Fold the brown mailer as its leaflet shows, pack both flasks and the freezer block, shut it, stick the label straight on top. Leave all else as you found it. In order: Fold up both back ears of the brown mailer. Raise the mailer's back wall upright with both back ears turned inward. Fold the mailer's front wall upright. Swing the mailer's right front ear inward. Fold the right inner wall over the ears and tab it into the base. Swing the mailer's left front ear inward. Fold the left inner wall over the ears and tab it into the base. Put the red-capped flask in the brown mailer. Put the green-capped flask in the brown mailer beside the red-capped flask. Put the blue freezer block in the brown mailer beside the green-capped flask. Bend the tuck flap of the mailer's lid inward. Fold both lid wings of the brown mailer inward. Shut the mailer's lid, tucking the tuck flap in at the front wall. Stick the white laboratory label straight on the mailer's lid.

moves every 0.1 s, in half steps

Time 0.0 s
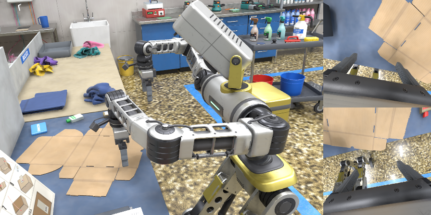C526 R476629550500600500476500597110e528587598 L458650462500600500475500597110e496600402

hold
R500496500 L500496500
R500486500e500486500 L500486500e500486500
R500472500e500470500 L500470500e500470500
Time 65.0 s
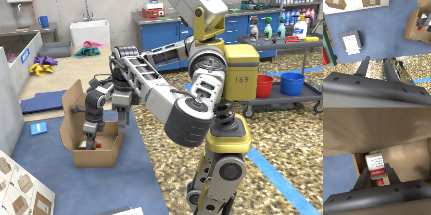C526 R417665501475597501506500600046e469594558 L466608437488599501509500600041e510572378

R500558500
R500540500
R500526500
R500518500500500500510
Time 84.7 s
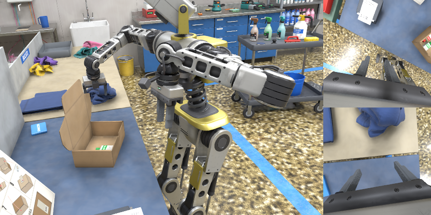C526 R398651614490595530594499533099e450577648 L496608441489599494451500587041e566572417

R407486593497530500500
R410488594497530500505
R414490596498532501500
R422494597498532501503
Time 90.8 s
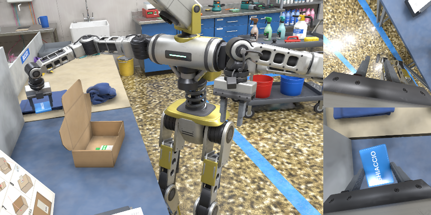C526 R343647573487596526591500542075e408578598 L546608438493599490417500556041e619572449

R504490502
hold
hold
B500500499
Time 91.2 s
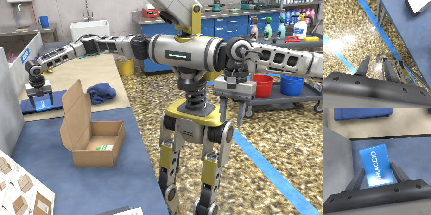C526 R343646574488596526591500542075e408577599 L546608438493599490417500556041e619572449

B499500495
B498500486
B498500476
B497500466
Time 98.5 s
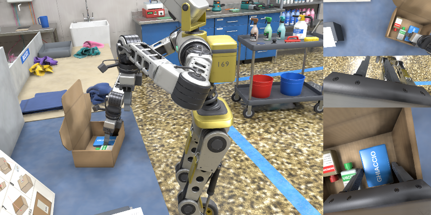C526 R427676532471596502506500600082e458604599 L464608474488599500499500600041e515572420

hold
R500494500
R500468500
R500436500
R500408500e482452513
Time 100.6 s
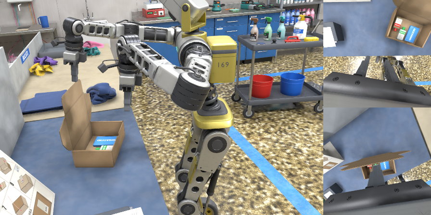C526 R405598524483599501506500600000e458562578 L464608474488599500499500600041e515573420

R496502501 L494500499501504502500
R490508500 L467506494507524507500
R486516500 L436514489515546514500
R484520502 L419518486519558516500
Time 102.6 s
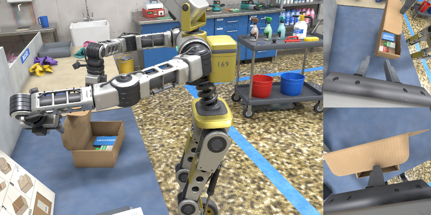C526 R421623523483599501506500600000e453578590 L401624466504574567600500494041e468582448

R472532503 L499522513
R488522501e501504502
R529506499e498500511
R563492506500496503500e495500531
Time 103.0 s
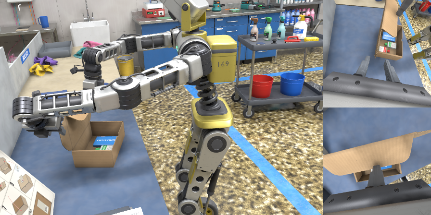C526 R420627523483599501506500600000e453579591 L401626468504574567600500494041e469583448

R564488545504480512500e491498567
R547492587508466519510e493492601
R526496609499452520509
R510494613488438518504
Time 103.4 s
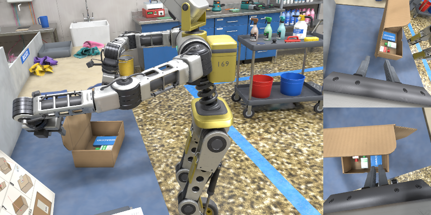C526 R431625538471596497482498598008e452579612 L401627467504574567600500494041e469583448

R498494614483434514500
R493496615482432513512
R490496610482434513500
R487496603483436514508
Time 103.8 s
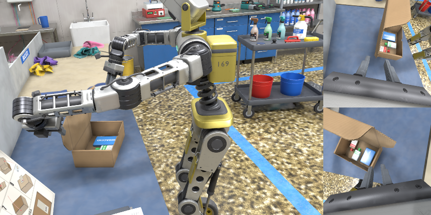C526 R429624563470590469437506578022e467583649 L401626467504574567600500494041e469583448

R470498582483436514500
R450498560483438514507
R428500534483438514500
R412504511483436514500
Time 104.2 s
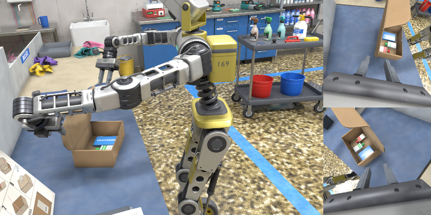C526 R419623576481581445409506541037e477586660 L401626467504574567600500494041e469583448

R422510487483442514503e451520449
R451516469486454512500
R476514470493470507500
R493508483
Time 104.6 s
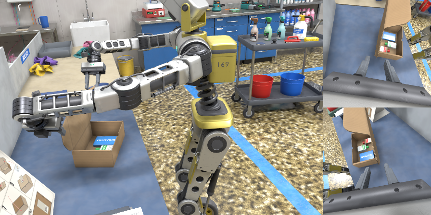C526 R407626572496574433400501507040e468591649 L401626467504574567600500494041e469583448

R499504496
R500502500501500502500
hold
R500500500
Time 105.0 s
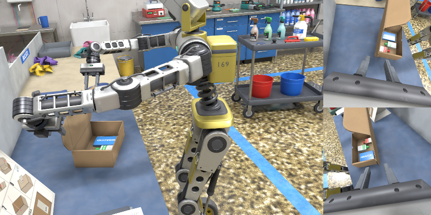C526 R407626571496574433400500505040e468591649 L401626467504574567600500494041e469583448

R500516486500500500492 L502518516500500500491
R495546459 L503548542e515520487
R495562445500500500490 L504562554500498500490e514526488
R495552452 L504552547
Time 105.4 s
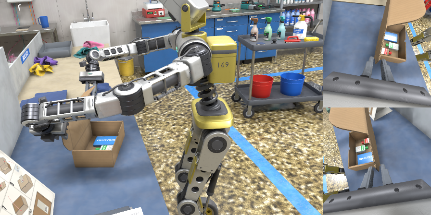C526 R406636563497574433400500505022e466595644 L401636476504574567600500495022e471587446

R498532470500500503492 L502530530501500502492
R501518487 L502516513
R499504496500500500500
hold
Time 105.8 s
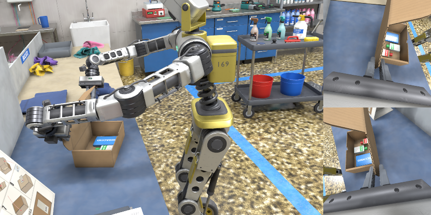C526 R406639560496574433400500505014e465597641 L402639479504574567600500494014e471590446

R500498500500500500486 L500498500500500500486
hold
hold
L500500500
R504500499500512500500 L504500499500488500500
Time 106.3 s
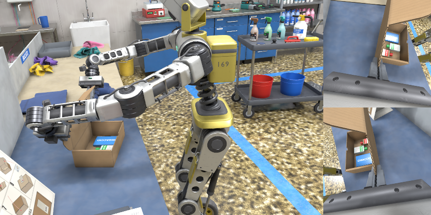C526 R406639560496574433400500505002e465597641 L402639479503574567600500494002e471590446

R512500499502534499500 L512500499499466498500
R520502498502548499500 L520500501499452498500
R525502494502556499500 L524500503499444498500
R526502491502558499500e518504522 L525500504499440498500e582480439
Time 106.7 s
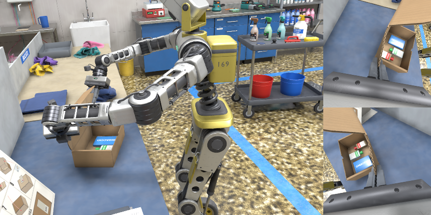C526 R410639559475574438407499537002e469596649 L405639479482574565597500526002e486589433

R525502487502562499500e513534501 L526502509497436500500e572474453
R521502485502564499500e504544482 L525502511499434498500e562474463
R516502484500562497500 L521502512499440498500
R510502483500556497500 L518502514499448498500
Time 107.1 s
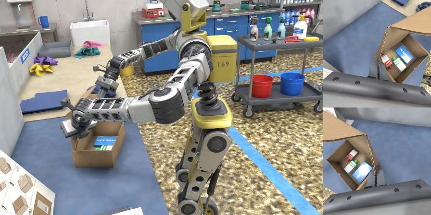C526 R415639556450574455433500574002e471603647 L410639482454574549574501567002e500584425

R507502483500552497500 L513502515500450497500
R506502484500550497500 L513502518500450497500
R504502482500550497500 L511502519500450497500e493520505
R505502479500554500500 L511504522499448498500e485538510
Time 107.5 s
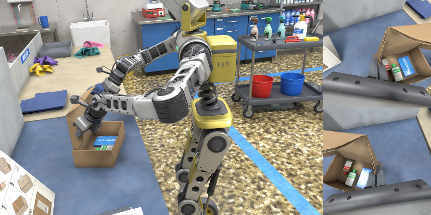C526 R417639552437574477466500594002e467609634 L413639485439574529543500590002e501585424

R505502472500562503500 L509504526501440502500e470554524
R509506474499558513500 L510508525504444512500
R520516483499534530500 L519518513506466530500
R529524492500514542500 L527526503505486541500
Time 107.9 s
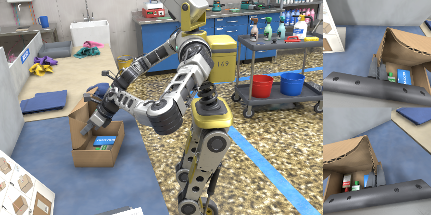C526 R419640548424565503504500600002e464615617 L416640490424565506508500600002e498595428

R531530495502504545500e517528493 L529530499505494545500
R525532497504502547500e517526493 L525532497504498547500
R523534498504500547500e517528490 L522534497502500545500
R519538499504500547500e520530483 L518538497502498548500
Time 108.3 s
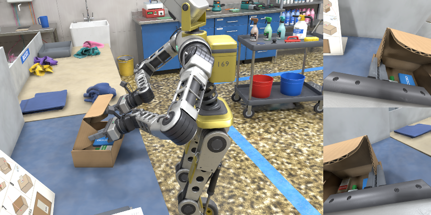C526 R425647547406534505506500600002e468621615 L422647490406533505506500600002e507604427

R516538498504500547514e521532478 L515538497502498548500
R512526499503500532500e516522484 L510526500502500530500
R509510499501500512500 L503510500500500510500
R545498498e530528504
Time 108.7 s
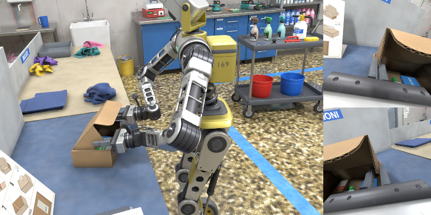C526 R428652547401510505505500600016e472626612 L424652489401510505505500600002e510612431

R593492496e565558508 L500502500
R594490514506500491500e572556525
R562494539513498481500e559534549
R517496576525494463500e545508588
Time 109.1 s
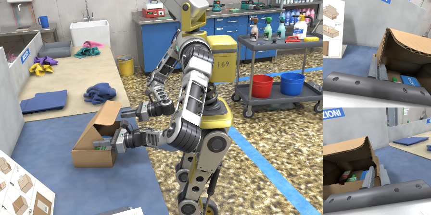C526 R445651550402517505504495600016e485636618 L425652489401510505505500600002e510612431

R481492604536488447503
R454480597543480440500e490448603
R434468566543472440505e482452564
R434456532541466441500e462454522
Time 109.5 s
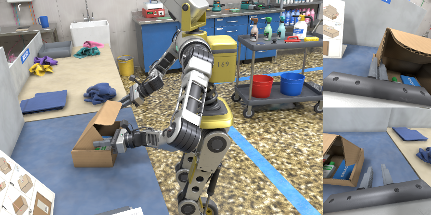C526 R436646569416555503483468593024e485628638 L425652489401510505505500600002e510612431

R445444505538462443510
R463430475535458443500
R483418448533452442513e398412433
R500422421529448445500e397384424
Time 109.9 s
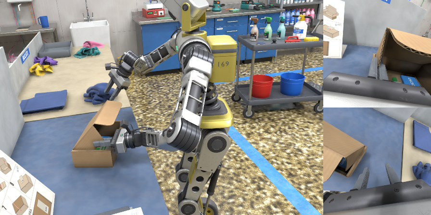C526 R428631565445584500441461570047e467613630 L425652489401510505505500600002e510612431

R512438403525446445515e413370415
R523464383519444447500e436376406
R533486366512444452510e458388393
R531508365507450458500e481430383
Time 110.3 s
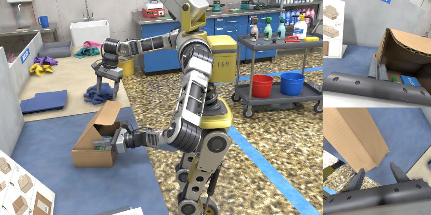C526 R432622540481598500407482533072e453587609 L425652489401510505505500600002e510612431

R526524374504456460500e501474377
R515538404501464470500
R506542437499476481500
R500532468497490490500
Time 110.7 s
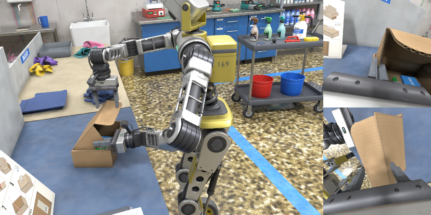C526 R436629519503600500400503506072e454584587 L425652489401510505505500600002e510612431

R499514488
R499504498
R500502500500500500500
hold
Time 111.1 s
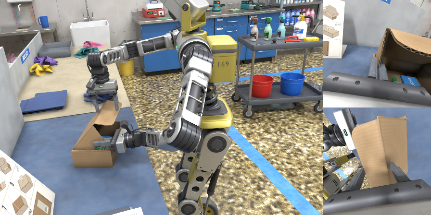C526 R436630518505600500400505506072e455585586 L425652489401510505505500600002e510612431

L498502501500500500514
R500504500
R500508500 L500502500
L535498497
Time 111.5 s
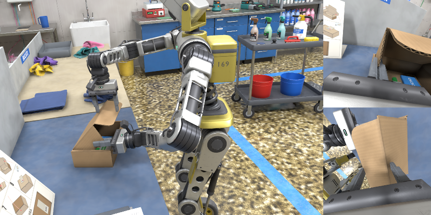C526 R436631518505600500400505505072e455586586 L425652489401510505505500600002e510612431

L586492493500500497506
R502500499 L588494486505500487500
R502500499500500500490 L552508480511502470494
R497508500500500514500 L510522483514502461500
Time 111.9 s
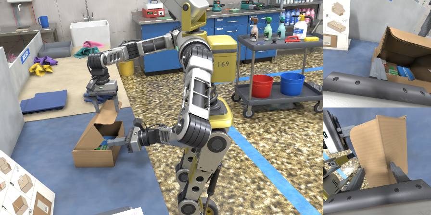C526 R436631518505600500400505506068e455586586 L440652487402521507506496600000e517605426

R493516500502500533489 L484528492515504460500
R491524501502500545500 L482526498511504470500
R488532501503500549494 L492520499505502487500
R490540500505500548500 L499514498
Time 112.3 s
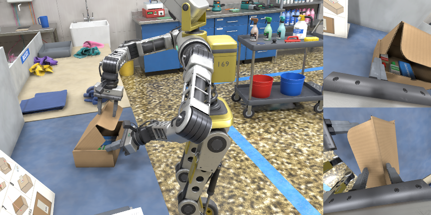C526 R434636517475597501403475505051e454586588 L437657486409539511506486599000e516600424

R491542501504500547495
R491542501503500542500
R488542501503500535500e505512489 L501512502
R493538500502500530500e506510484
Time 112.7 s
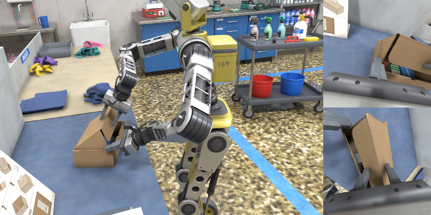C526 R433644517446584503416446504047e455589587 L437657486408539511506486599000e517600424

R501534502503502528500e507514483
R506534501501502526500e509520479
R506534501502500523509e509518479
R507526500501500502500
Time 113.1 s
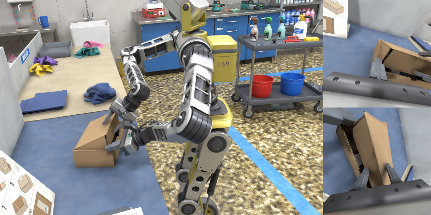C526 R435651517430572503429430504056e457592583 L437657486408539511506486599000e517600424

R512514499499502471507
R516510498497500451500 L503512500
R519514499497500448500
R517526500498500462500
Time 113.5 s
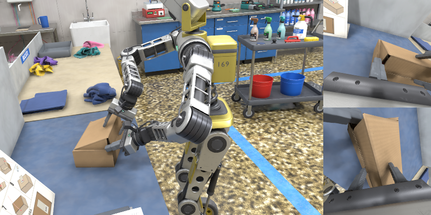C526 R438654517452588502412452505064e456594586 L437657486408539511506486599000e517600424

R513536501499500481500
R507538500
R503534500
R501528502
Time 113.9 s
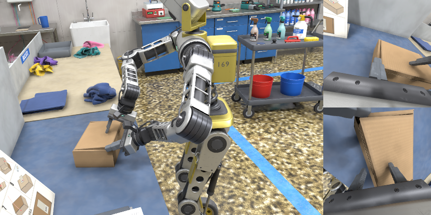C526 R440661517459591502409459505064e457598587 L437657486408539511506486599000e517600424

R500524500
R500518500
hold
hold
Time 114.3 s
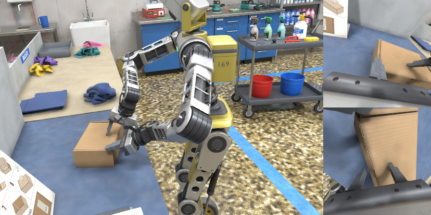C526 R440663517458591502409458505064e458599586 L437657486408539511506486599000e517600424

R498476501 L499482478498500497500
R491442504500500493480e487466509 L496456453490500497510
R465422510494500485500e482456530 L486452419471502501507
R444424518486498473465e481462543 L482474392453502504500
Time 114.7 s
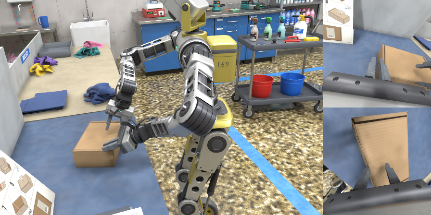C526 R437653518463593500407463505044e456594589 L436650476409541508506496600008e520590421

R427430522484496467500 L481488376445502505500
R425434522483496466485 L490492375442502505506
R431442520485496469500 L520494383441502503500
R438450520486496473493 L553500396439502504503
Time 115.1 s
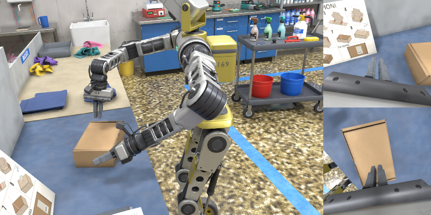C526 R421639523487599489401488506007e453588597 L436648450408539492508538592010e526578419

R453460514489498478500 L581504410441504503500
R468472510492498486500 L596506424443504503503
R483488504 L601506431446502504500
R494498502499500498500 L602506433447502505503
